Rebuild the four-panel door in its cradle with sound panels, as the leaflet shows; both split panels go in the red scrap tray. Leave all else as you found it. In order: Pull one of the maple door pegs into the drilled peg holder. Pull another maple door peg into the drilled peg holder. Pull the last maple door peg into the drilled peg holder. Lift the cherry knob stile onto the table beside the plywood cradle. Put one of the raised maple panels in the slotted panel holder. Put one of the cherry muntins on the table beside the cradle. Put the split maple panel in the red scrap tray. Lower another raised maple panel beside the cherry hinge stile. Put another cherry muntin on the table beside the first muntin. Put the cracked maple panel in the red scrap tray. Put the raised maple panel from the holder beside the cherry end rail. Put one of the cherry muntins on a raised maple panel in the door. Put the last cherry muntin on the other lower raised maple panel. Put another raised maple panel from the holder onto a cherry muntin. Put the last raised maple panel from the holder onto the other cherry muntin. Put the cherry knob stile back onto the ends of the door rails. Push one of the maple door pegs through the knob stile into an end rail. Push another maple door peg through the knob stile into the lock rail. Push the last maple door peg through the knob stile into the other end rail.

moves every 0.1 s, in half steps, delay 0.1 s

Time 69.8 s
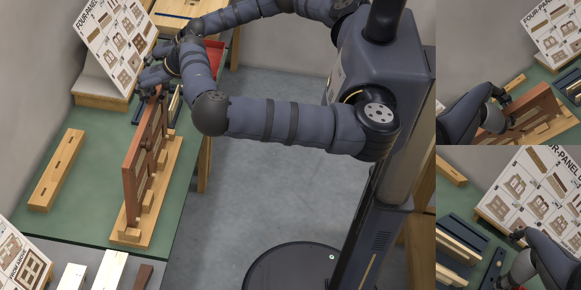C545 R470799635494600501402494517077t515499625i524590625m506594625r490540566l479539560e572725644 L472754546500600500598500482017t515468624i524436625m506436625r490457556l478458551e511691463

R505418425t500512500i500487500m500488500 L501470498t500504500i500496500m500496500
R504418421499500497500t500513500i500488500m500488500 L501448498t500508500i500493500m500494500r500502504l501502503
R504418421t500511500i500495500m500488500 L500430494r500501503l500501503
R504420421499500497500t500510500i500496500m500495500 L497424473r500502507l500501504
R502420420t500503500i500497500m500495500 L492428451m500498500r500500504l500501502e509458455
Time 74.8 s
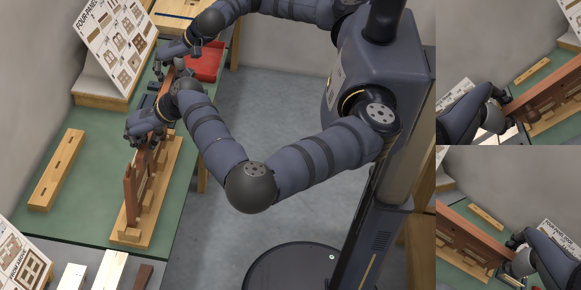C545 R485745553499600500401499517014t515532625i523561625m506561626r491541558l479540553e540715622 L473745490499600500598501483014t515470624i524441626m506440625r490459558l479460553e528688412

R546596478 L546596476
R534604482 L532606481r500499499l500499499
R522608484m500491496r500502499l500501499 L522608484
R515610486e518548491 L515608486e502548501
R508610488e517544489 L508608488e497546508
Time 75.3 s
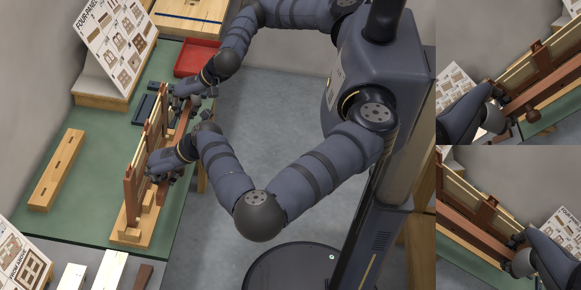C545 R495776547500600500402500517014t515532625i523561625m506560625r490543556l478541551e545731620 L484775484500600500598500483014t515470624i524441626m506440625r490458556l478459551e533703406

R503610492e519546488 L503610492e495552513
R498610495e520546486 L499612496e493556519
R495604496e517540482 L497606497
R496594499e515536482 L497594497
R498578499e513530486 L499578497
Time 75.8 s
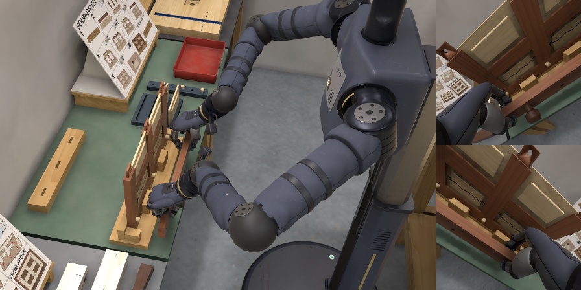C545 R495805546500600500402500517014t515532625i523561625m507560625r490543556l478542551e550742616 L484805483500600500598500482014t515470624i524441626m506440625r490458556l478459551e531717411

R501560498e510522489 L501560498
R502544501 L500542500
R502534501i500494498m499490496 L500532500
R500522500 L500522500
R500514500 L500514500
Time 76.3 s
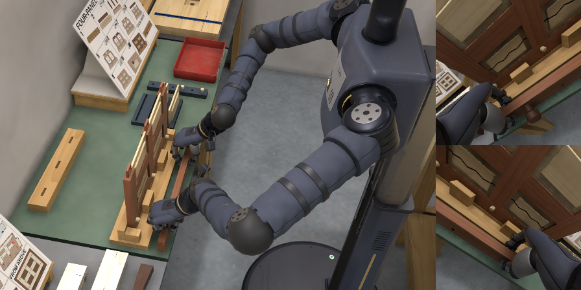C545 R495817546500600500401500517014t515532625i524561625m506560625r490543556l478542551e551747613 L484816482500600500598500483014t515470624i524441626m506440625r490458556l478459551e531724414

R499506502 L500506500
L500502500
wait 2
Rt501508498i499497499m500495498 Lt500492498i499504499m500503499
R500500500t500501500i500500501m500499500 L500500500t500499500i500500501m500501500
R500498500t500498500i500502500m500501500 L500498500t500502500i500498500m500498500
R500496500t500497500i500503500m500503500 L500494500t500503500i500497500m500497500
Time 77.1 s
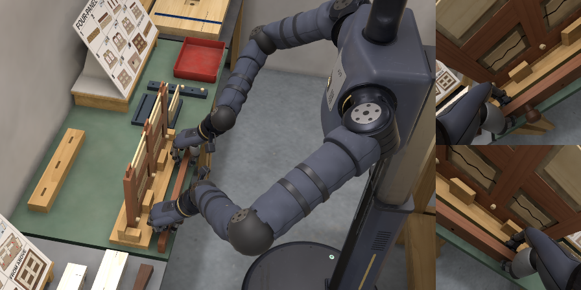C545 R495817546500600500402500517016t515530625i524562626m506561626r490543556l478542551e552747613 L484817482500600500598500482016t515471625i524440627m506440625r490458556l478459551e531725414

R500482500t500496499i500504499m500504499 L500480500t500504500i500496499m500496500
R500462500t500493500i500508500m500508500r500499502l500499501 L500462500t500507500i500491500m500492500r500501502l500501501
R501434498t500493500i500507500m500508500r500496504l501497503e487474514 L500434500499502502500t500505500i500491500m500492500r500503503l501502505
R502414494r500499505l501498505e480466514 L502414501501504503500i500493500m500493500r500501506l501502505
R501402485t500498500i500502500r500499503e475466504 L501416498507514509500r500501504l501502504
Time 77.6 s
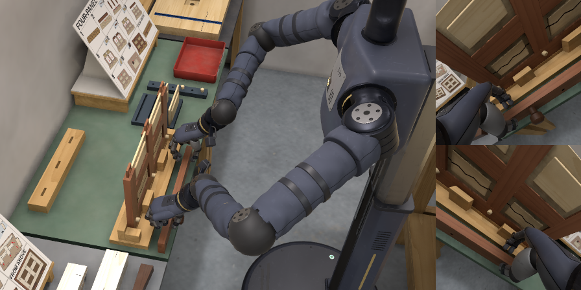C545 R495809546500600500402500517030t515524625i524569625m506569626r490542557l478540552e550744615 L483809482499600500598501482031t515477625i524431626m506432625r490459558l478460552e532720411

R499398472r500501505e468468489 L502430494513524517500r500500503l500500504
R496400456l500501503e460470474 L501438490516526520500r500500502
R490402450e456470462 L500442487516526522500r500500502l500500503
R485406446r500500502l500500502e453468452 L499446485516528522500r500500502
R479410444l500500501e453466446 L498448487516528520500r500500502
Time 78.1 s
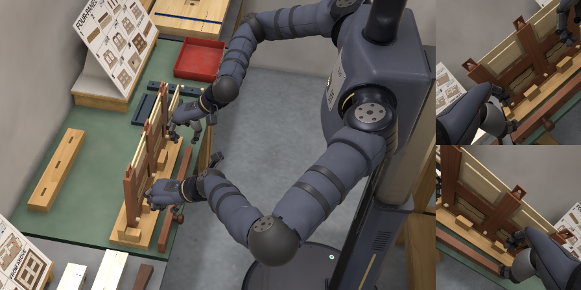C545 R494782537500600500402500517034t515522625i524571625m506571626r490541564l478540558e541736611 L483789481485598513592519464035t515478625i524428626m506428625r490460563l479461559e541712399

R472414441l500500501e454464437 L496446486516528520500r500500502
R463418441r500499501e457460436 L496446482518528521500
R458422439l501500501e460456433 L495448477518526521500
R451426439 L495448477516526520500
R441434437l501499501 L493450477516528520500
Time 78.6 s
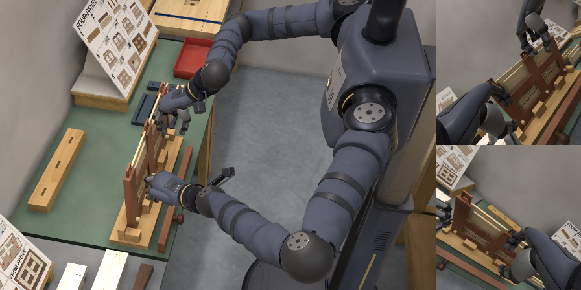C545 R485759521500600500402500517034t515522625i524571625m506571626r490540566l478540559e529725594 L482774477472590533573543447035t515478625i524428626m506428625r491460566l479461560e555709389

R434446439 L492452474516528522500
R430470444 L491454471516528522500
R432498451e489468439 L488454468516528520500
R453522471e494474468 L486454468516526520500
R478540490e501500492 L486456468515522518500
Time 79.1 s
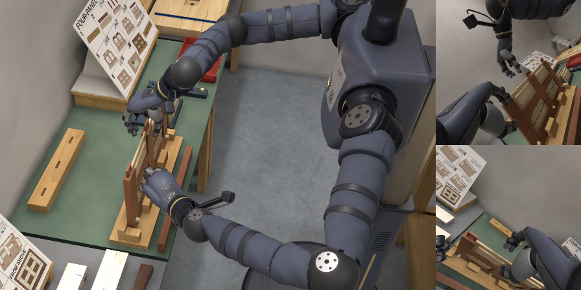C545 R468748505501600500402501517034t515522625i524571625m506571626r490540566l479539560e523714574 L479760470466578554547563438035t515478625i524428626m506428625r491460566l479461560e566715385

R493556502e504520501 L490464473511516512500
R499560504 L492472480504508506500
R501548503 L495484490501504503500
R502532501
R500516500 L500500500
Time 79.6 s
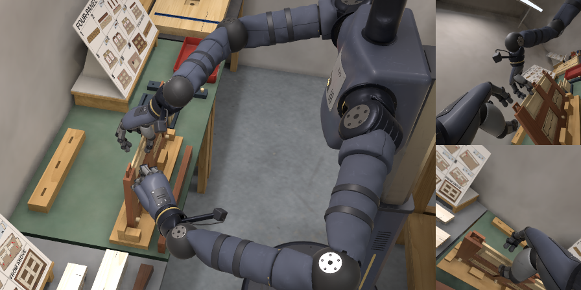C545 R465761504500600500402500517034t515522625i524571625m506571626r490540566l479539560e524718573 L476751464466570563532572438035t515478625i524428626m506428625r491460566l479461560e566715385

R500506500
hold
hold
Rt500506500i500495500m500495500
hold
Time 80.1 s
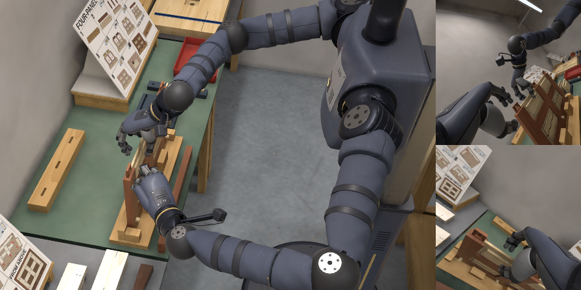C545 R465763504500600500402500517034t515522625i524571625m506571626r490540566l479539560e524719573 L476751464467570564532572438035t515478625i524428626m506428625r491460566l479461560e566715385

Rt500506500i500495500m500494500
Rt500506500i500494500m500494500
Rt500505500i500495500m500494500
Rt500505500i500494500m500494500
Rt500505500i499494500m500494500
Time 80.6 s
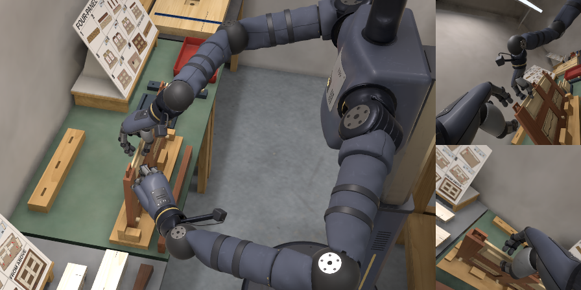C545 R465763504500600500402500517014t515532625i524561626m506561626r490540566l479539560e524719573 L476751464467570564532572438035t515478625i524428626m506428625r491460566l479461560e566715385

Rt500505500i499494500m500494500
Rt500506500i500494500m500494500
Rt500506500i500494500m500494500
Rt500506500i500494500m500495500
Rt500505498i499498499m500498498l500500499
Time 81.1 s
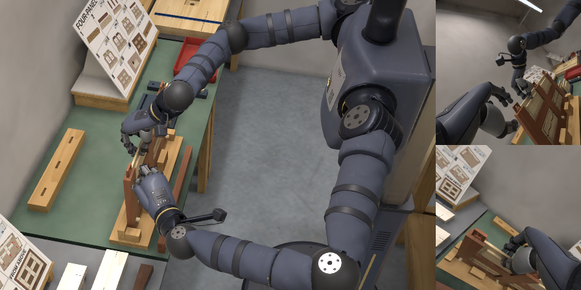C545 R465763504500600500402500517002t515536626i524554627m507554627r490540566l479539560e524719573 L476751464467570564532572438035t515478625i524428626m506428625r491460566l479461560e566715385

Rt501510496i499497498m499496497r500500498l500500498
Rt501514494i498495496m499495496r500500497l500500497
R500498500i499497497r500500497l501500497
R502484501i499496497r500500497
R502464501t501512496r500500497l501501497
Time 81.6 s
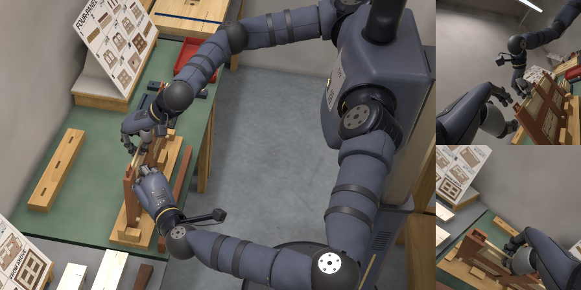C545 R465762504500600500402500517001t515538624i523555625m506554625r490540563l479539556e524719573 L476752464467570564532572438035t515478625i524428626m506428625r491460566l479461560e566715385

R500436500e493466502
R500414500i499494498r500500497l500500498e487434502
R500406500t501511496r500500497l500500498e487426500
R499412502e492432499
R502434501e496444501
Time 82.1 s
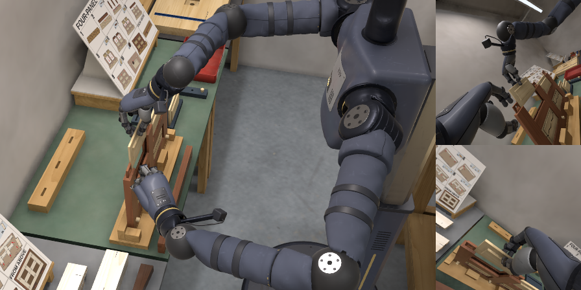C545 R465741504500600500401500517001t515538624i524554626m506554625r490540558l479540553e521703574 L476751464467570564532572438035t515478625i524428626m506428625r491460566l479461560e566715385

R502458501r500501498l500501499e498464499
R500480500e500484500
hold
Rr499501499l500501499
hold
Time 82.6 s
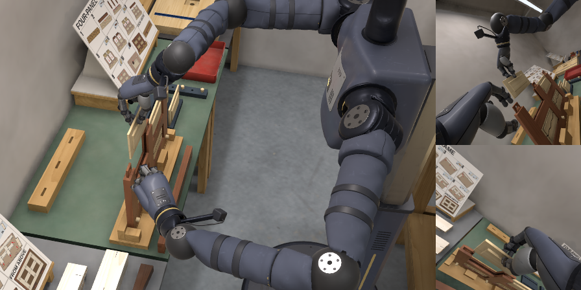C545 R465735504500600500401500517001t515538624i524554626m506554625r490541557l479541552e521698574 L476751464467570564532572438035t515478625i524428626m506428625r491460566l479461560e566715385

R501496503
R501482503r500502499
R500466506
R499450527501500503500
R499444552501500504500
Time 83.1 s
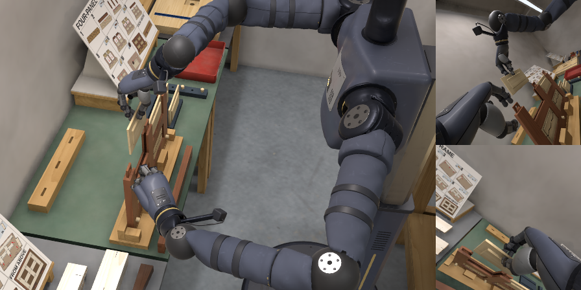C545 R465730505500600500401500517001t515538624i524554626m506554625r490543556l478541551e521697574 L476751464467570564532572438035t515478625i524428626m506428625r491460566l479461560e566715385

R500466580501500509500
R499496601502500511500e513506598
R497522607502500511500e521514605
R497536601500500511500
R498544597502500511500
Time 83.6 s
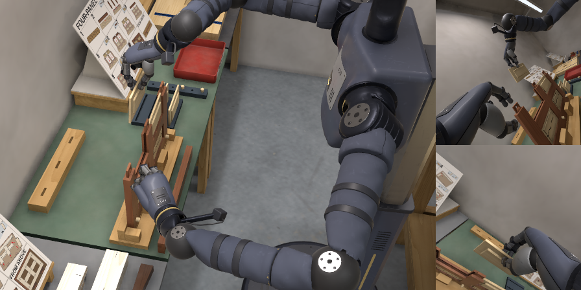C545 R464729532489599502402489517001t515538624i524554626m506554625r490543556l478541551e526698600 L476752464467570564532572438035t515478625i524428626m506428625r491460566l479461560e566715385

R499544593502500511500
R500552591502500511500
R499554593502500511500e547530578
R498556592502500511500i498493497e549524572
R499560589502500511500e553528567
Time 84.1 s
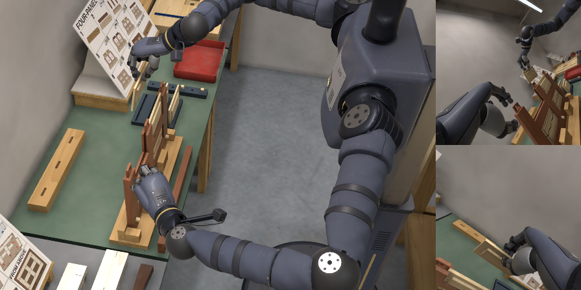C545 R463741555479598504404479517001t515538624i524554626m506554625r490543556l478541551e535705618 L476751464467570564532572438035t515478625i524428626m506428625r491460566l479461560e566714385

R500562585502500511500e556534560
R498562584502500513500e556528553
R498564584502500513500
R501568583502500513500
R500570580502500513500
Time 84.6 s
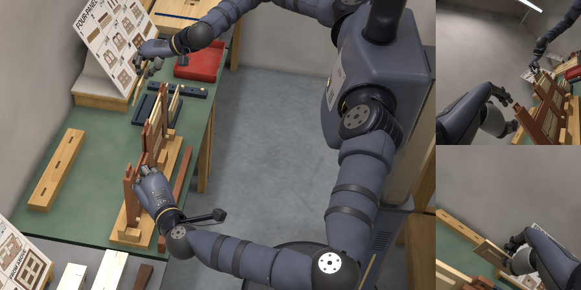C545 R462760581466594506407466516001t515538624i523554625m506554625r490543556l478541551e553715636 L476751464467570564532572438035t515478625i524428626m506428625r491460566l479461560e566715385

R498572580504500512500
R498574578504500512500e541524521
R500576574502500513500e538522518
R500580568500500513500
R499582563500500511500
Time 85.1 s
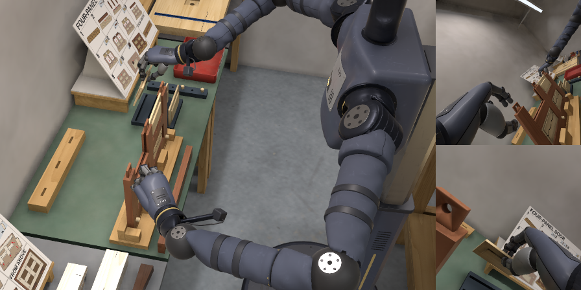C545 R461781602456589508412455515001t515538624i523554625m506554625r490543556l478541551e565722641 L476751464467570564532572438035t515478625i524428626m506428625r491460566l479461560e566715385

R499578551502500507500
R501568534502500505500
R501550515
R501532503
R500516500
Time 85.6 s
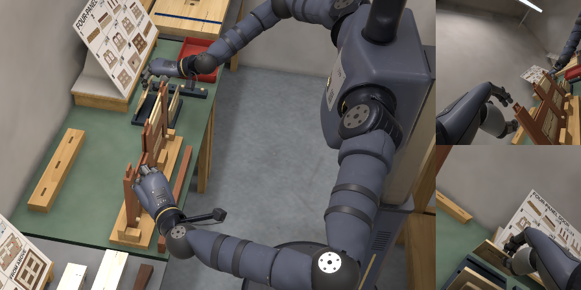C545 R461797610453588509414452514001t515538624i523554625m506554625r490543556l478541551e567730640 L476751464467570564532572438035t515478625i524428626m506428625r491460566l479461560e566715385

hold
hold
hold
hold
R499508496510504497500
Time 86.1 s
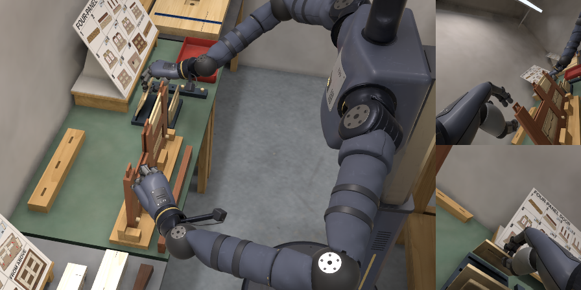C545 R461798610452588509414452514001t515538624i523554625m506554625r490543556l478541551e567732639 L476751464467570564532572438035t515478625i524428626m506428625r491460566l479461560e566715385

R499518491518508496500e474504483
R498520493514504496500e480506485
R499512497
R501508496
R502502494
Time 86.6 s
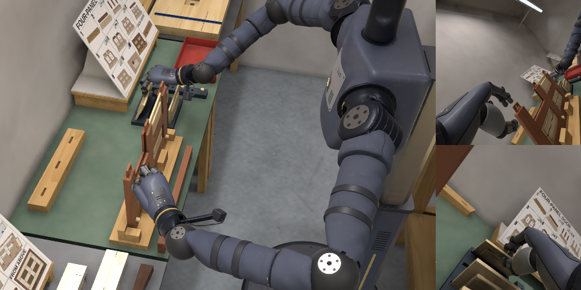C545 R461803609455588518413453513001t515538624i523554625m506554625r490543556l478541551e564733636 L476751464467570564532572438035t515478625i524428626m506428625r491460566l479461560e566715385

R502502501496502501500
R504504506491502501500
R506502506491500501500
R508500503
R505498504498500493500
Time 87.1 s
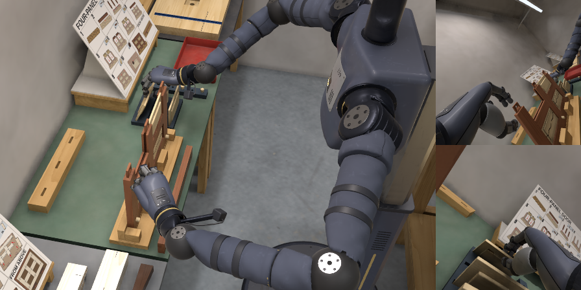C545 R462803609455588514413453515001t515538624i523554625m506554625r490543556l478541551e565734637 L476751464467570564532572438035t515478625i524428626m506428625r491460566l479461560e566715385

R499496504497500484500
R489494502496500475500
R480494502495500471500
R473496503496500469500
R471496505496500469500
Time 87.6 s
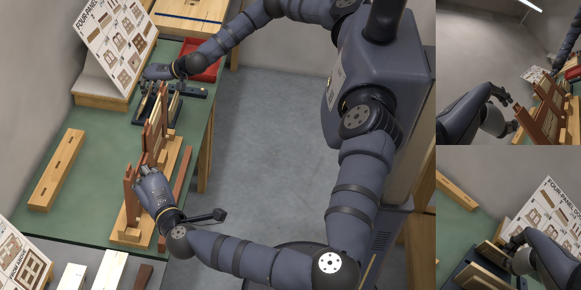C545 R460803610472596511406471517001t515538624i523554625m506554625r490543556l478541551e561728636 L476751464467570564532572438035t515478625i524428626m506428625r491460566l479461560e566715385

R472498503495500473500e450464474
R476500502495500477500e456470474
R482502502497500484500
R491504501
R497504501499500497500
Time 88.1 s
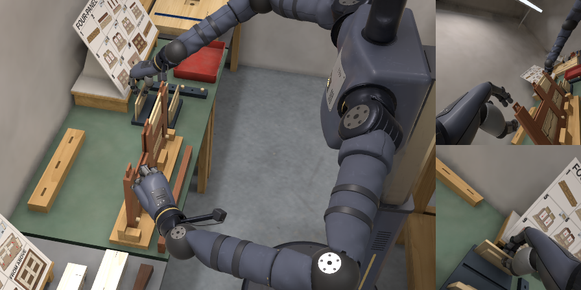C545 R454804611493600507402492517001t515538624i523554625m506554625r490543556l478541551e548721630 L476752464467570564532572438035t515478625i524428626m506428625r491460566l479461560e566715385

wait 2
R500498500
Rt501509498i499496499m500496499
Rt500503499i500499499m500499499
R500498500t500499500i500501500m500501500
R500496500t500498500i500502500m500502500
R500492500t500497500i500503500m500503500
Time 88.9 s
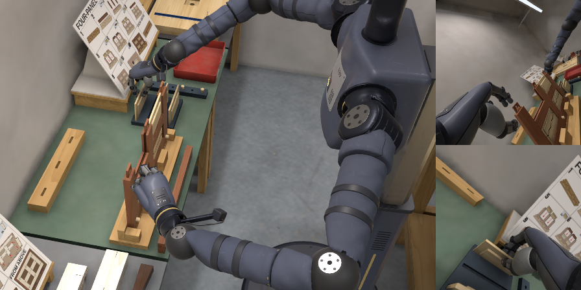C545 R454804611493600507402492517003t515536625i523555625m506555625r490543556l478541551e548720630 L476751464467570564532572438035t515478625i524428626m506428625r491460566l479461560e566715385

R500480500t500496500i500504500m500504500
R501462498t500489500i500512500m500512500r500498504l500500503
R503436492t500489500i500513500m500513500r500499503l500499503
R504416482r500498507l501498506e504456518
R506412460r500499504l500499503
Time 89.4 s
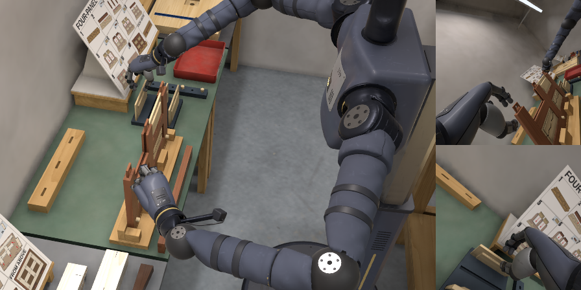C545 R454793609493600506402492517027t515526625i523568625m506568625r490542559l478541554e550714633 L476751464467570564532572438035t515478625i524428626m506428625r491460566l479461560e566715385

R507416437499500497500l500500503
R508422422r500500502l500500502
R507428418499500497500r500500502
R509434414497500497500r500500502e472468478
R509436412r500500502l500500501
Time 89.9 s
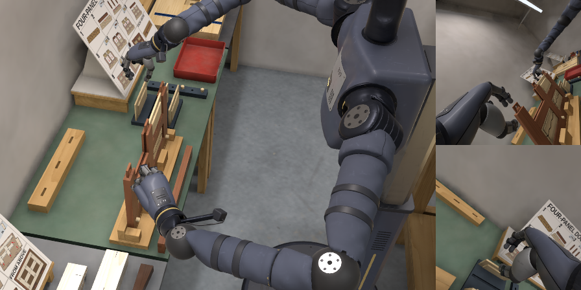C545 R456771591494600505402493518032t514523624i523570625m506571625r490540564l478540558e546705631 L476751464467570564532572438035t515478625i524428626m506428625r491460566l479461560e566715385

R509438408499500497500r500500502
R509442406
R509444406499500497500l501499501e463472455
R509448406497500497500
R510450404
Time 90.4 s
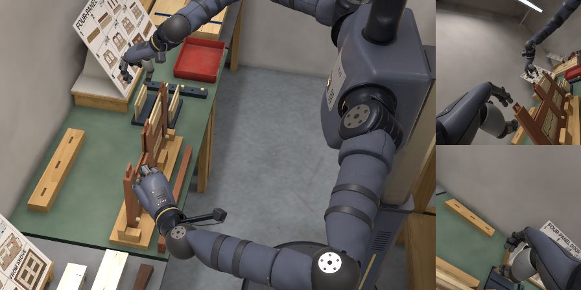C545 R459755565496600504402495518032t514523624i523570625m506571625r490540566l479539559e536698620 L476752464467570564532572438035t515478625i524428626m506428625r491460566l479461560e566715385

R511454402499500497500
R509458400499500497500e463476430
R510460398e466478427
R511466396498500499500e470478422
R511474394497500497500
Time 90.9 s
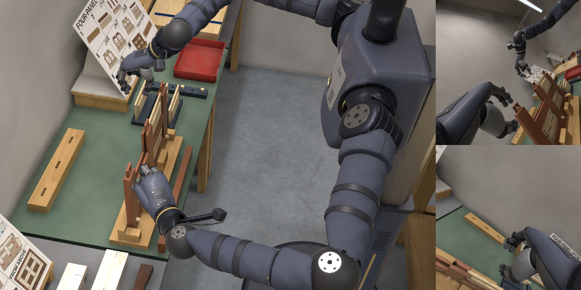C545 R461743537498600502402497518032t514523624i523570625m506571625r490540566l479539560e526693601 L476751464467570564532572438035t515478625i524428626m506428625r491460566l479461560e566715385

R511480394
R511494396498498499500
R511520402498498499500
R511542415498500499500e492518425
R506554445
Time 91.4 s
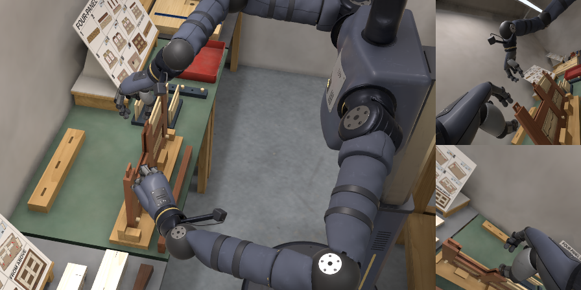C545 R464741512500600501402500517032t514523624i523570625m506571625r490540566l479539560e522693581 L476751464467570564532572438035t515478625i524428626m506428625r491460566l479461560e566715385

R502558477
R499564496498500499500
R499566502
R501582503e503542497
R502598501e505558491
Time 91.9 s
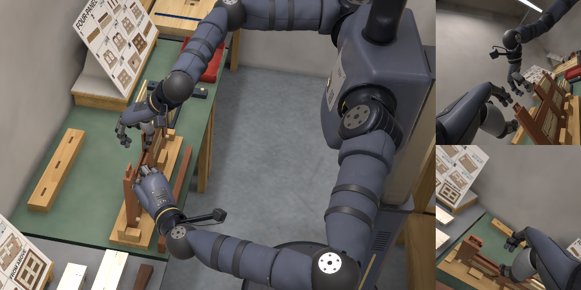C545 R465760504500600500402500518032t514523624i523570625m506571625r490540566l479539560e522704574 L476751464467570564532572438035t515478625i524428626m506428625r491460566l479461560e566715385

R501596498e511574493
R501582498e515580493
R499556502e514558496
R501534503e507526498
R501514503
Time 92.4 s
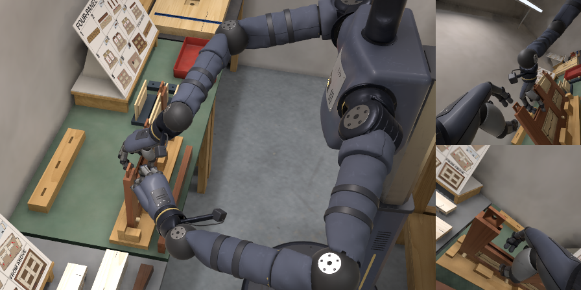C545 R465781504501600500402501518032t514523624i523570625m506571625r490540566l479539560e524720572 L476751464467570564532572438035t515478625i524428626m506428625r491460566l479461560e566715385

hold
R500500500
hold
Rt501505500i500497500m500496500
Ri500496500m500495500
Rt500505500i500496500m500495500
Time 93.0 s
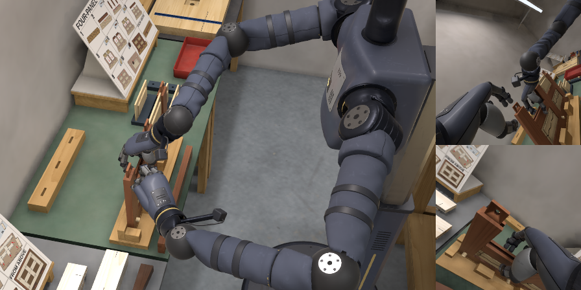C545 R465783504500600500402500518028t515525624i523569625m506569625r490540566l479539560e524720572 L476751464467570564532572438035t515478625i524428626m506428625r491460566l479461560e566715385

Rt500505500i500496500m500495500
Rt500504500i500496500m500495500
Rt500504500i500496500m500495500
Rt500502500i500496500m500495500
Rt500500499i500496500m500500499
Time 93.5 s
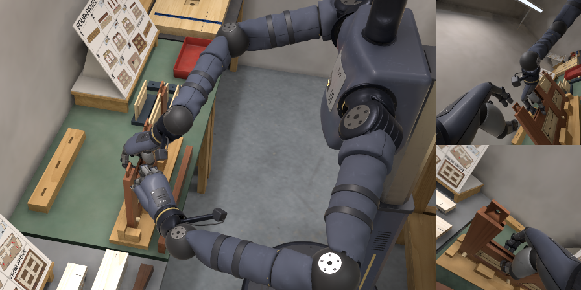C545 R465783504500600500402500518017t515531625i523563625m506562626r490540566l479539560e524720572 L476751464467570564532572438035t515478625i524428626m506428625r491460566l479461560e566715385

Ri500495500
Rt500505499i500499500m500497499
Rt501510498i500498499m500494499r500500498l500500499
Rt501515497i499497498m500493498r500500497l500500497
R500498500i499495498l501500497
